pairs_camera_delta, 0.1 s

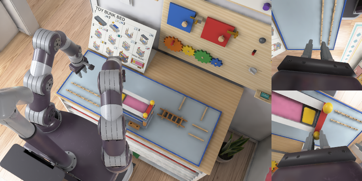R -100 -31 1434, 0 43 90, -100 3 -1, 22. L -305 -100 1512, 0 43 90, -62 71 -34, 30. Base. Camera 2188, -1 -43 -90

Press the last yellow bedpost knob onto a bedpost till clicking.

R: position x=+0 y=+0 z=+2 rotation rx=+0.1 ry=+0.0 rz=+0.0 grip=-11 | L: position x=+0 y=+0 z=+0 rotation rx=+0.0 ry=-0.1 rz=+0.0 | base forward=+0 left=+0 turn_left=+0.0
